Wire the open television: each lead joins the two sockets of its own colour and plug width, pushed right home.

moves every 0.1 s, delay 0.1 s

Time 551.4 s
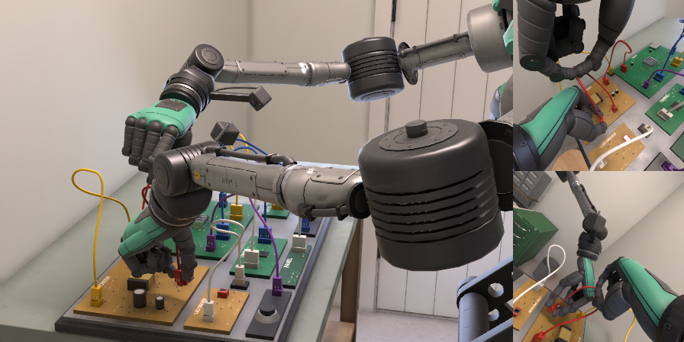C520 R471595472476587457485453413000t517540608i519553609m507545563r489543556l478542551e552572562 L477622471525592530588491453003t515468625i516444626m506457575r490460566l479461560e536559376

R518505504 L521499495501484505500t501489496i502511495m500500497r500500497l500500497
R517504504 L524498494501484505500l501500497
R514502503 L524499494501487504500t501488496i502511496m500500497r500500497
R510501502 L519499496501491502500t501489497i502511496m500500497r500500497l501499497
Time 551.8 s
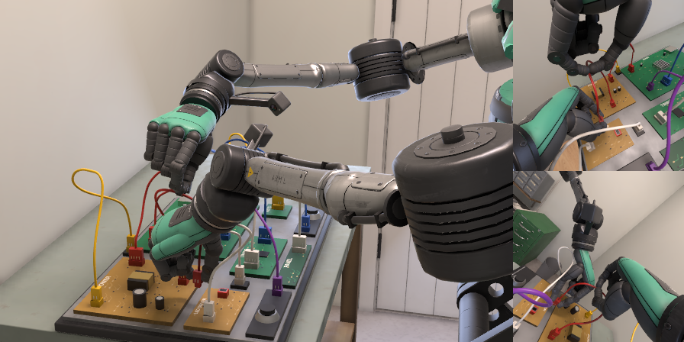C520 R478596474476587457485453413000t517540608i519553609m507545563r489543556l478542551e556574567 L486622469512593535596498473001t515467624i516445625m507457572r490460563l479461557e543558370

R506501501 L512500497501494501500m500500497
L506500498m500500497r500500497
R501500500 L502500500500499500500m500500497r500500497l500500498
hold
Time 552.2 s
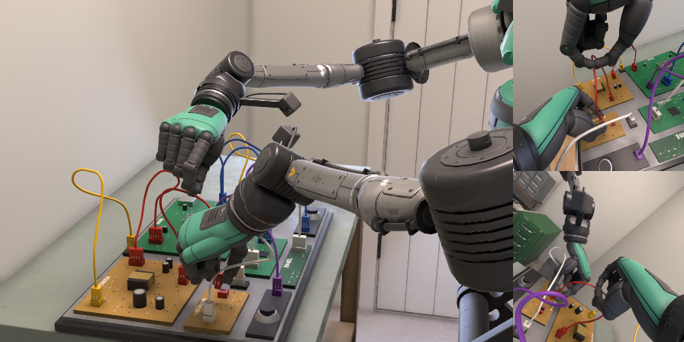C520 R480597474476587457485453413000t517540608i519553609m507545563r489543556l478542551e557574569 L490622468507593537598500480001t515467624i516445625m507457568r491460560l479460554e545558368

Lm500500497r499499498l500500498
R500500501
R501500505 L501501504501499500500
R502502509 L502502509503497500500m500499498r500499499l500499499
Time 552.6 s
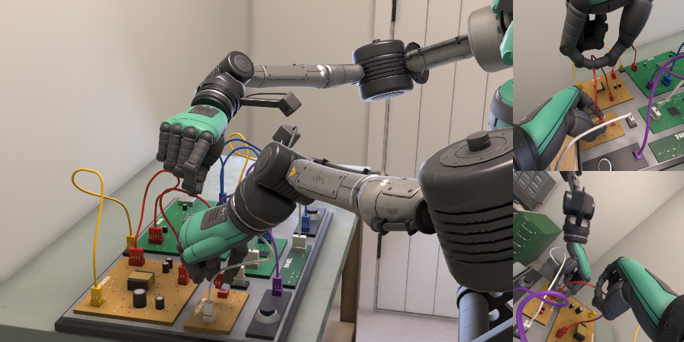C520 R480597475477587457485453413000t517540608i519553609m507545563r489543556l478542551e557574569 L490622468507592537598500481001t515467624i516445625m507457565r490459558l479460552e544559369

R503503511 L503503511503497500500
R502503511 L502503510503497500500
R501505507 L502505507m500499499r500499499l500499499
R501508503 L501508502501499500500
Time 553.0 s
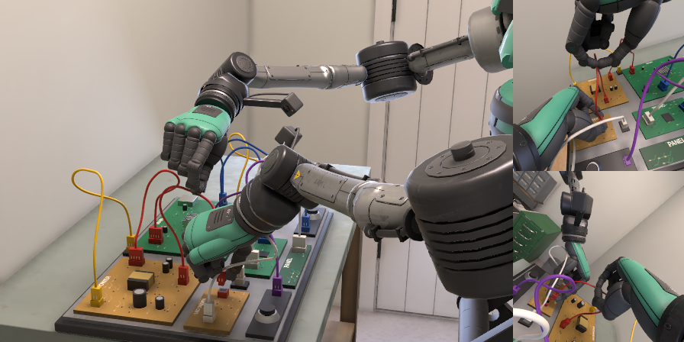C520 R481598479476587457485453413000t517540608i519553609m507545563r489543556l478542551e559575571 L491624473506591541599500485002t515467624i516445625m507455563r490459557l478459551e543561370

R500507500 L500508499
R500505500 L500507499r499499499
L500505500
hold
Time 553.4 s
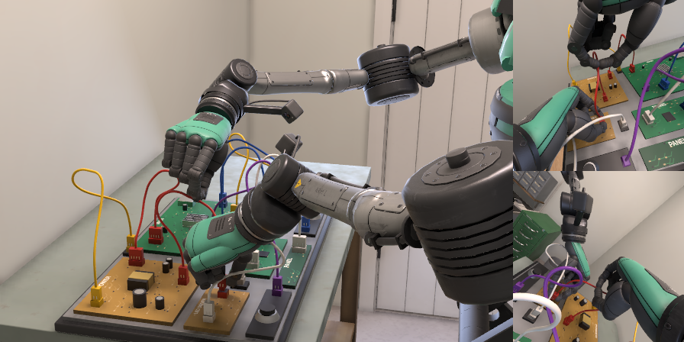C520 R481601479476587457485453413000t517540608i519553609m507545563r489543556l478542551e560577571 L491626472505591542599501486002t515467624i517446625m507455563r490458556l478458550e543562371

R499500500
hold
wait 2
L500505499t502481494i503518493m500501501r500500501l500500501
L501507499t503472488i505527486
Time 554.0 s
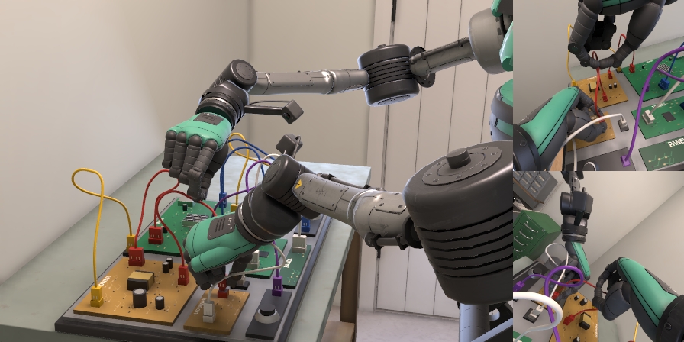C520 R481601479476587457485453413000t517540608i519553609m507545563r489543556l478542551e560577571 L491626472505591542599501486002t515467624i517446625m507455563r489457556l478458550e543562371

L501508499t503471488i505527486
L501509499m500500499r500499500
L501509499m500499499r500499499
Lt503471488i505528486
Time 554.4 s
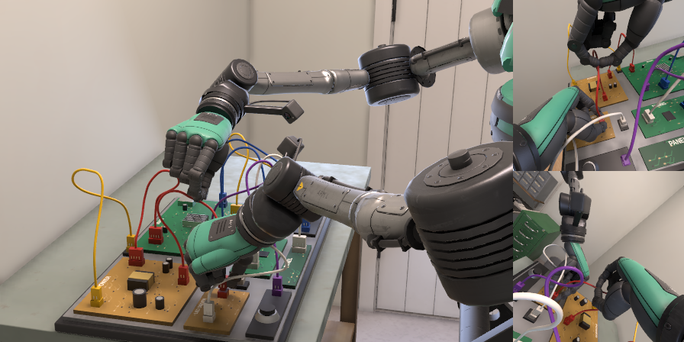C520 R481601479476587457485453413000t517540608i519553609m507545563r489543556l478542551e560577571 L492627472505591542599501486001t515467624i517446625m507455563r490457556l478458551e543562371

L500506499
hold
hold
Lt503470488i506529485
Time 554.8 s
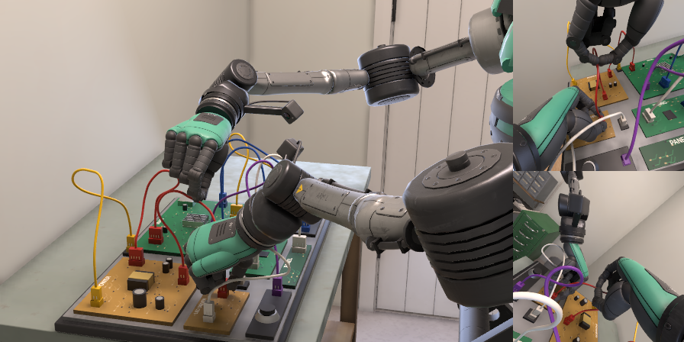C520 R481601479476587457485453413000t517540608i519553609m507545563r489543556l478542551e560577571 L492627472505591542599501486001t515466624i516446626m507455563r490457556l478458551e543562371

Rt501508495i501493495 Lt503471488i505528485
Rt500499498i500502498m500499503r500499502l501499502 L500503499t502482493i503516492m500501503r500502502l500500501
Rt499486499i498515499m500499507r501498507l501498505 L500502499t500498499i500498498m500503506r501504505l501502505
Rt499479499i497522499m500498508r501498506l501497506 L500500499t499507501i498488500m500500508r500501506
Rt499480500m500500508r500499504l501499506 L499497497t499508501i497486500m500500506r500501505l501502508
Rt500489500m500500506r500500502 L497493493t499508501i498487501m499499504r500500503l500501506
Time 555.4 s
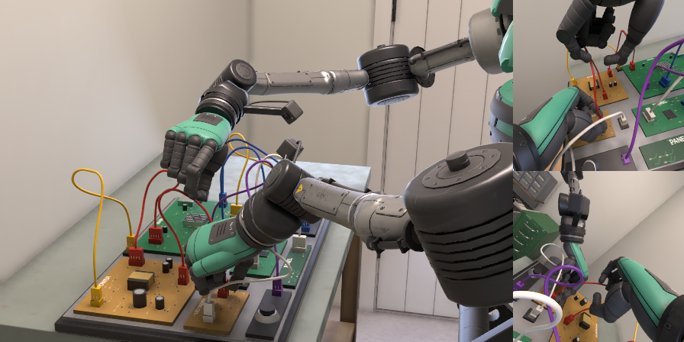C520 R481601479476587457485453413020t516522607i517572608m507543571r490540562l479539557e560577571 L492627472506591541599500486010t515471624i515437625m507456570r490459562l479460556e543562370

Rr500500502l500500503 L496489489t500504500i499495500r500500502l500501505
Ri500501500r500500502 L494486485t500501500i500501500m500500502r500500502l500500503
R501499501r500500502 L492484484t500499500i500502500m500500502r500500502l500500502
R502495502r500500502 L489483486r500500502l500500499
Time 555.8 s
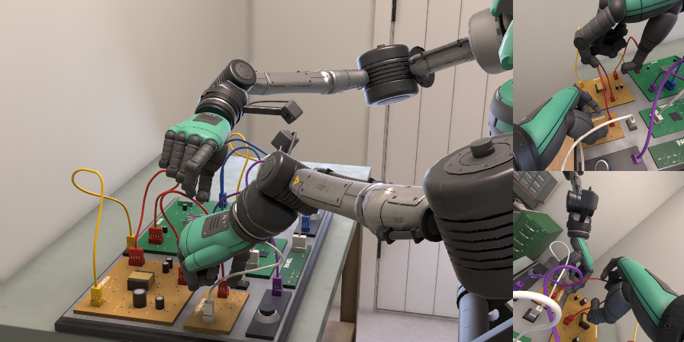C520 R481601479476587457485453413026t516518607i516575607m507543575r490540564l479539560e560576571 L489621466506591542599500486015t515474625i515432625m506456573r490460565l479461561e547558367

R503491505 L487482489m500500501
R504486508e502491509 L489485492
R505483510e502490511 L492489495
R505482510e503491510 L495494497
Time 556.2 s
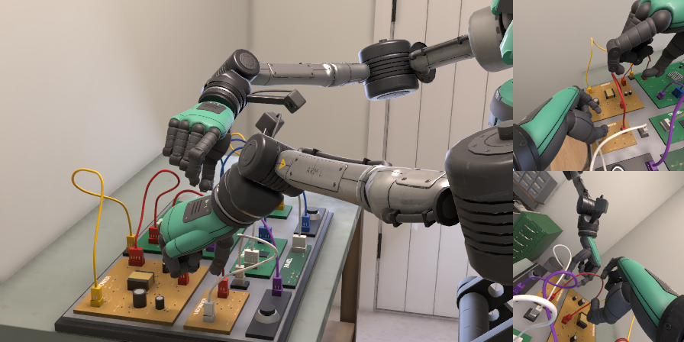C520 R483595482476587457485453413026t516518607i516575607m507543575r490540566l479539560e561573575 L484615462506591542599501486014t515474625i515432626m506456574r490460566l478461560e548555365

R505484508
R503487506
R502493504 L500500500
R501496502
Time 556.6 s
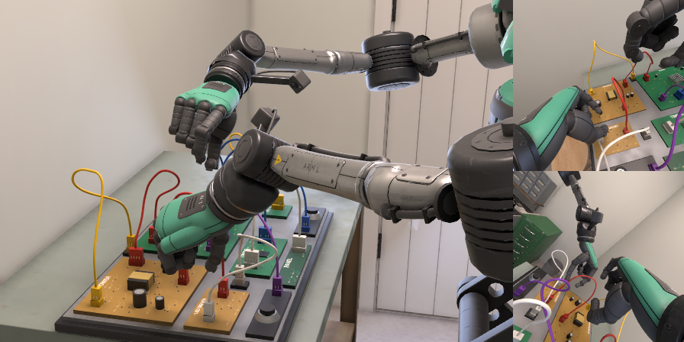C520 R484590485476587457485453413026t516518607i516575607m507543575r490540566l479539560e562571578 L484615462506591542599500486014t515474625i515432626m506456574r490460566l478461560e548555365

hold
hold
R501498502501500500500t500501500i500499500 L500494498499500500500
R501496505502500499500 L500488496498500500500t500506500i500494500
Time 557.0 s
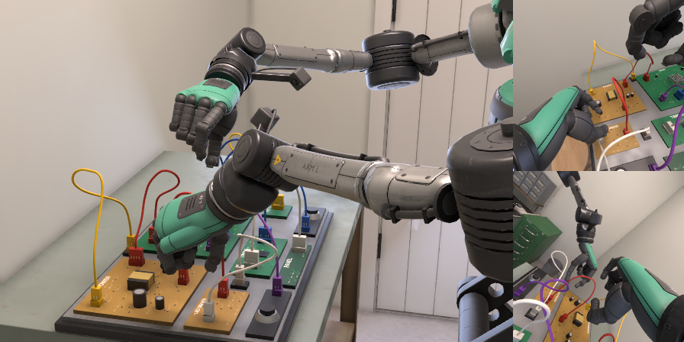C520 R484589485477587458485454413026t516518607i516575607m507543575r490540566l479539560e562571578 L483614462506591541599500486014t515474625i515432626m506456574r490460566l478461560e548555365

R502492509503500498500t500504499i500496499m500500498r500500499l500500499 L498479492497500500500t500512500i500489500
R503488512504499497500t500501500i500499500m499500500r500500501l501500500 L497471488496500500500i500489500
R505484515506499497500t500502499i500498499m500500499r500500499l500500499 L496461484494500501500
R505482517508499496500t500499500i500499501m500500501r500500501l500500501 L496454482493500501500
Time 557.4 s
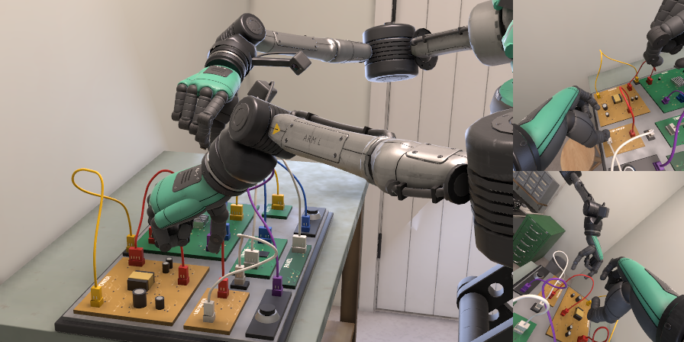C520 R486585491480591463484460410022t516521606i517573607m506543574r490540566l479539559e562566580 L482602456505593535599500486031t515485625i515421626m506456574r490460566l478461560e551551363

R505481519508499496500i500499500l500501500 L496451481492500501500
R505482519508500496500t500502500i500497500m500500499r500500499l500501499 L496452481492500501500
R504484517507500496500t500501500i500500501m499500500r499500500l501500500 L496458483494500500500
R503487514506499497500i500501500 L496466487495500500500
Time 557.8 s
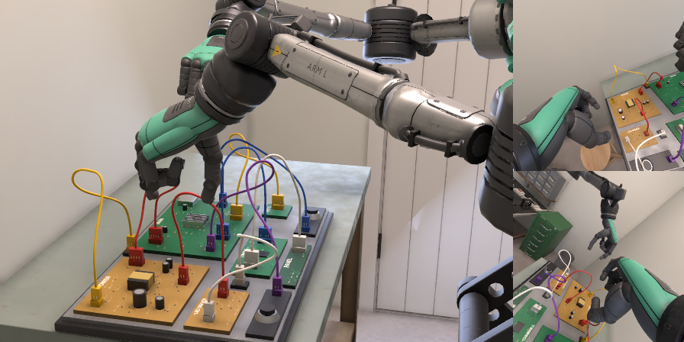C520 R488578499485595474483471406020t516522606i517571607m506543574r490540565l479540559e562559582 L480582448503597525599500486032t515486625i515421626m506456574r490460566l478461560e552547363

R502491509504499498500m500500501r500500501l500499501 L497476491496500500500
R502494506502500498500e500491502 L499485494
R501497503 L500493497499500500500
L500497499
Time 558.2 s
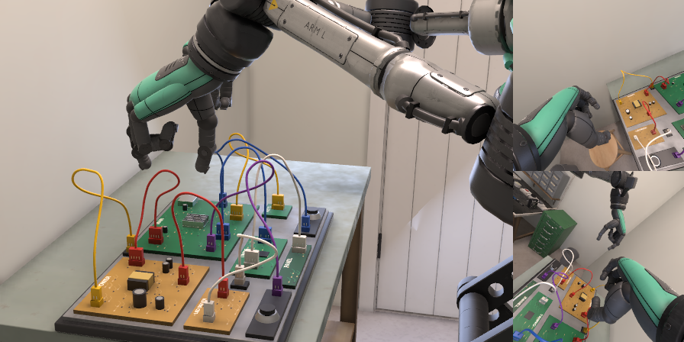C520 R489575502488597477483475405021t516522606i517572607m506543574r490540566l478539560e562556583 L479575445503598522599500486032t515486625i515421626m506456574r490460566l478461560e551546363

hold
hold
hold
hold
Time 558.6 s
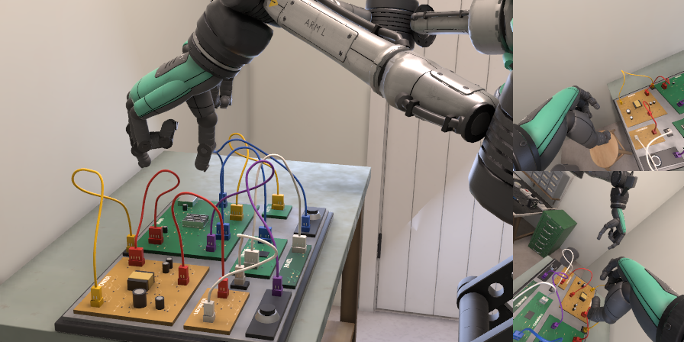C520 R489575502488597477483475405021t516522606i517572607m506543574r490540566l478539560e562556583 L479575445503598521599500486032t515486625i515421626m506456574r490460566l478461560e551546363

hold
hold
hold
hold
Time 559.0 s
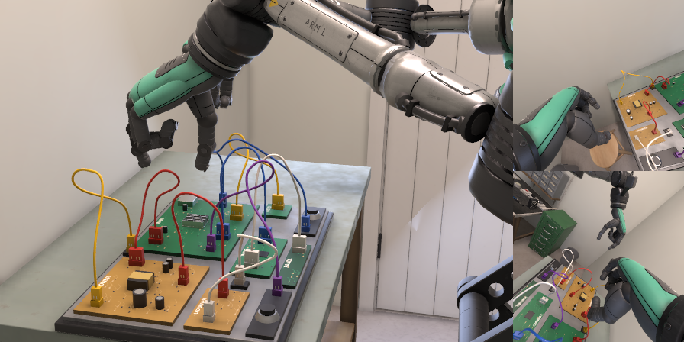C520 R489575502488597477483475405021t516522606i517572607m506543574r490540566l478539560e562556583 L479575445503598521599500486032t515486625i515421626m506456574r490460566l478461560e551546363

done
